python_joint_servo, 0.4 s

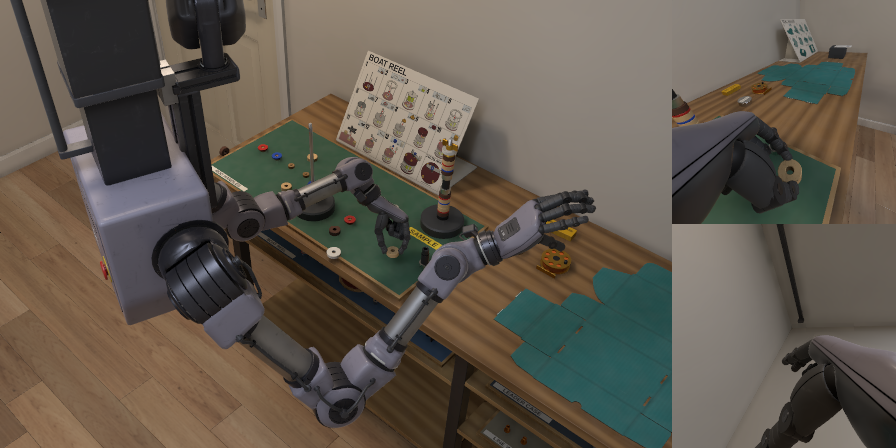R joints 26 14 110 138 30 -136, 685 -318 495, 92 -36 -18, 16 -9 98, 96, tips 15 -12 123, 26 105 124, 5 106 125, -16 106 122, -40 102 103. L joints 30 1 69 38 -76 -14, 599 147 83, -23 -44 -87, -92 38 5, 13, tips 14 -27 124, 22 -66 125, 5 -44 63, -12 -42 56, -28 -39 51. Torso joints 491. Base. Camera -125 -1034 1369, 33 68 -66, 90 -44 -1
right.servo_j([0.451, 0.251, 1.929, 2.408, 0.527, -2.369])
right.gripper.move(0.096)
right.move_thumb(0.015, -0.012, 0.123)
right.move_index(0.026, 0.105, 0.124)
right.move_middle(0.005, 0.106, 0.125)
right.move_ring(-0.016, 0.106, 0.122)
right.move_little(-0.040, 0.102, 0.103)
left.servo_j([0.520, 0.023, 1.207, 0.663, -1.321, -0.244])
left.gripper.move(0.013)
left.move_thumb(0.014, -0.027, 0.124)
left.move_index(0.022, -0.066, 0.125)
left.move_middle(0.005, -0.044, 0.063)
left.move_ring(-0.012, -0.042, 0.056)
left.move_little(-0.028, -0.039, 0.051)
torso.move(0.491)
base.move(0.000, 0.000, 0.000)

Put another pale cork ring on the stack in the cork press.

right.servo_j([0.451, 0.250, 1.929, 2.407, 0.527, -2.369])
left.servo_j([0.512, 0.188, 1.439, 0.769, -1.480, -0.051])
left.gripper.move(0.000)
left.move_thumb(0.017, -0.040, 0.121)
left.move_index(0.021, -0.053, 0.122)
left.move_ring(-0.012, -0.043, 0.056)
left.move_little(-0.027, -0.039, 0.051)
